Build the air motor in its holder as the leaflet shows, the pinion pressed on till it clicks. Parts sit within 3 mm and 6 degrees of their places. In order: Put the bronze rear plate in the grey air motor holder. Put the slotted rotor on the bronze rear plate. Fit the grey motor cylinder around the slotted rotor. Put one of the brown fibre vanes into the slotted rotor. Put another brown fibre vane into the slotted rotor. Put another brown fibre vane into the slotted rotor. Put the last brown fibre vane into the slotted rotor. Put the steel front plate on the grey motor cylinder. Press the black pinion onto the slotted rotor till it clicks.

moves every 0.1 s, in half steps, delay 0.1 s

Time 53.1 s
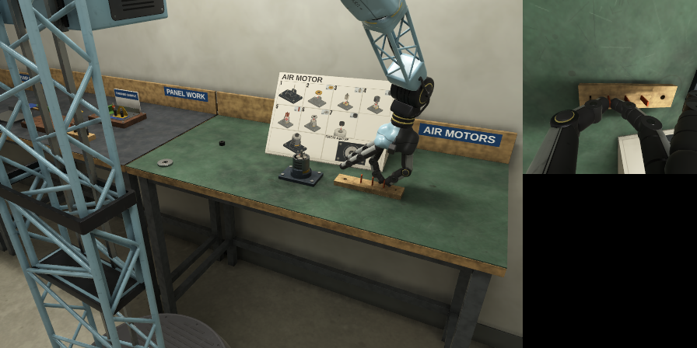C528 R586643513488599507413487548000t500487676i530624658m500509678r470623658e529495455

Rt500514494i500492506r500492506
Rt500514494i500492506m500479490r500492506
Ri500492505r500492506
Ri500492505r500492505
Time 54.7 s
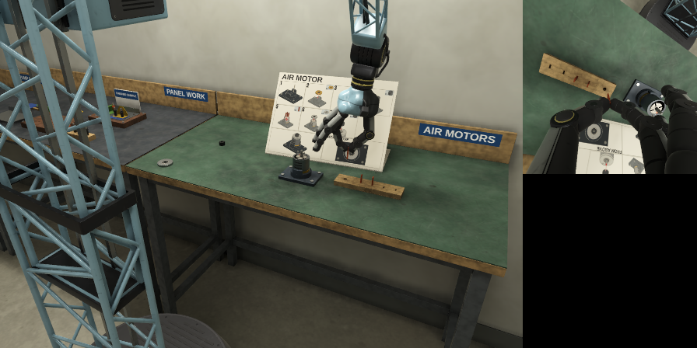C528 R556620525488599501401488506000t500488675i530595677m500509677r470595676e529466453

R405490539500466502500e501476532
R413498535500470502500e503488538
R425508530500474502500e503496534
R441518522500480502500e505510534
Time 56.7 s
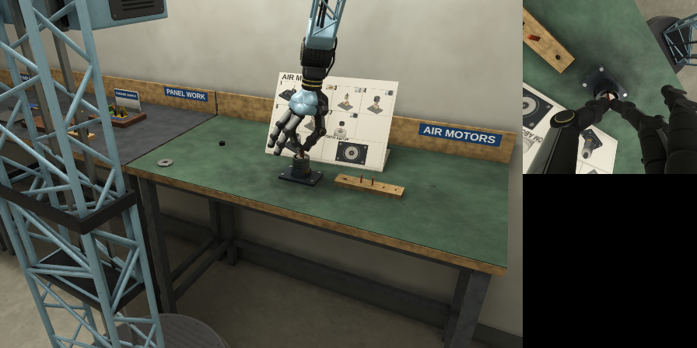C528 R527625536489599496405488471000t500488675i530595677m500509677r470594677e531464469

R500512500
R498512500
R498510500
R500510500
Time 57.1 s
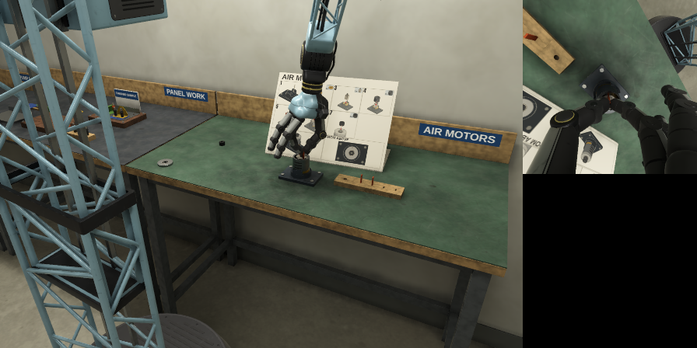C528 R527627536489599496405488471000t500489675i530595677m500509677r470594677e531466469

R500508500
hold
hold
R500500500t500511495m500483492
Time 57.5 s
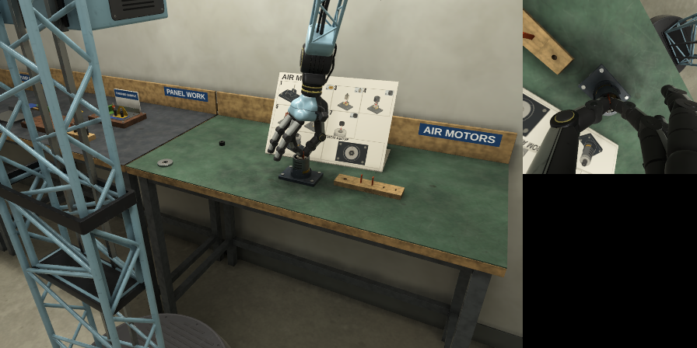C528 R527629536489599496405488471000t500489675i530595677m500509677r470594677e531467470

Rt500504498m500493497
Rt500499500m500500501
R500498500m500501500
R500496500t500499500
R500492500m500501499
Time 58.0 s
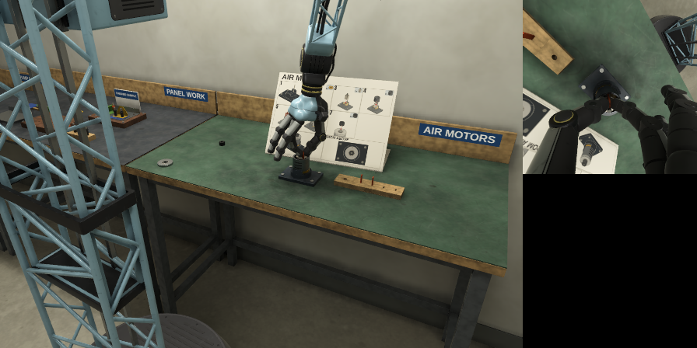C528 R527629536489599496405488471001t500487675i530595677m500511678r470594677e531467470

R500480500t500498499m500502499
R502466498500502500500t500497499m500503499e496474486
R516460493500510500500t500498500m500502500e495474474
R537464485500520500500i500512493m500502501r500513493e495478466
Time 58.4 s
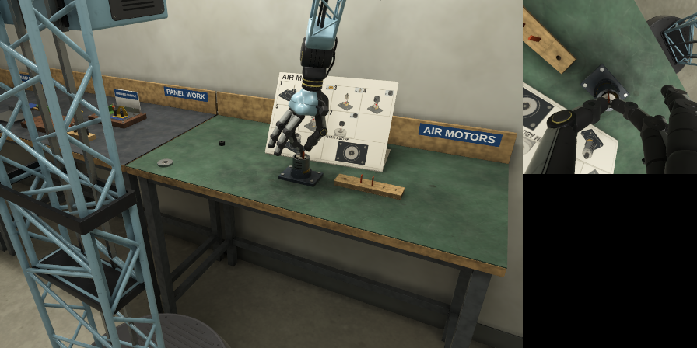C528 R527625536489599496405489471004t500485675i530595677m500512677r470594677e530463469

R567476476500530502500t500499501i500517491r500517491e497496460
R589492467500536502500i500520488r500517490e498512452
R599506461500540502500i500516489m500501500r500516489e498528452
R601514459500542500500i500512490r500514490e497534458
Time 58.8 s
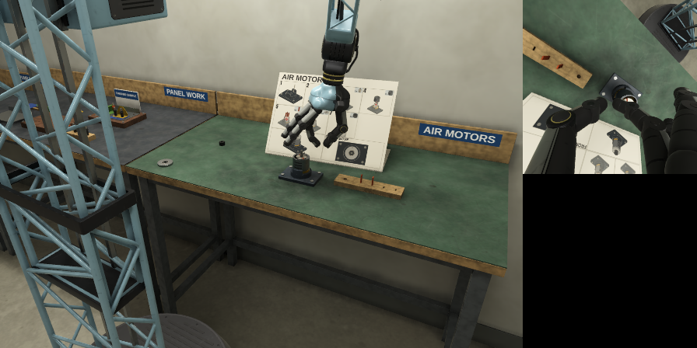C528 R543620530488599499401488495008t500483676i530613666m500514678r470611667e530462460

R603520461500544498500i500509493r500510492e499540468
R599528461500544500500r500506495
R593532463500540500500i500503498
R581538469502534498500
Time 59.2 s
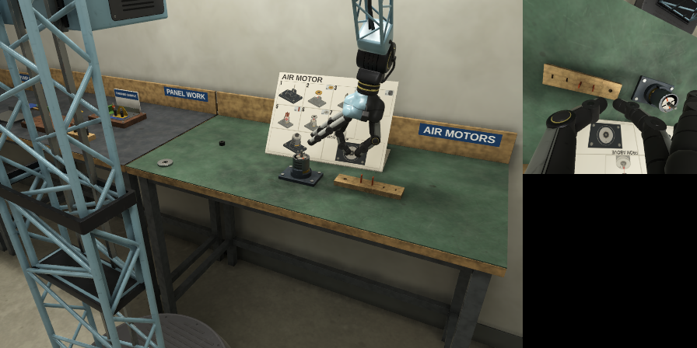C528 R565624522487599503405486528009t500483676i530624657m500515678r470624658e529471453

R563540476500530498500
R545540481500524498500
R524534491500514498500e498534500
R508526496500506498500e498522500
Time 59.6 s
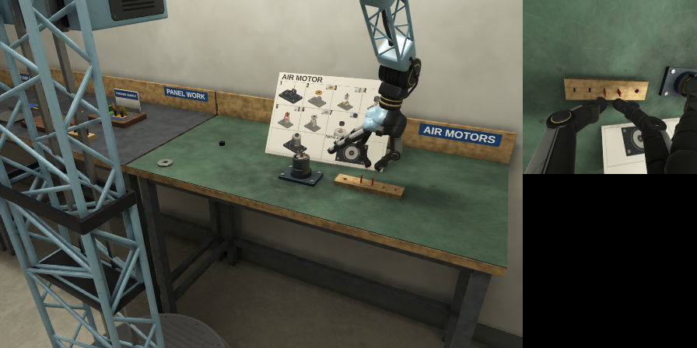C528 R577633517487599506413486547009t500483676i530625657m500515678r470625657e530482452

R502514500e500510504
Re500502502
hold
hold
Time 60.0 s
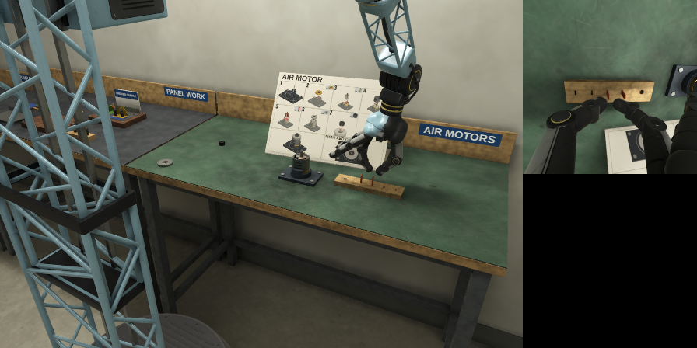C528 R578636517488599507413486548009t500483676i530625657m500515678r470625657e529486453

hold
R498512502
R498524502
R498530502
R500526500
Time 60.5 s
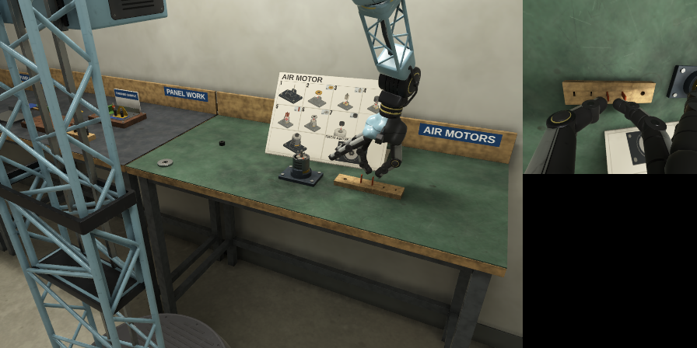C528 R578638517488599506413487548009t500483676i530625657m500515678r470625657e529488453

R500520500
R500512500
R500506500
hold
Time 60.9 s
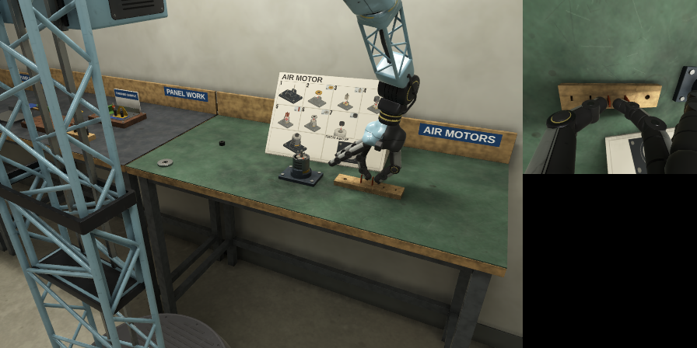C528 R578643517488599506413487548009t500483676i530625657m500515678r470625657e529492455

hold
Rt500501500m500498500
Rt500505500m500495500
hold
Rt500505500m500495500
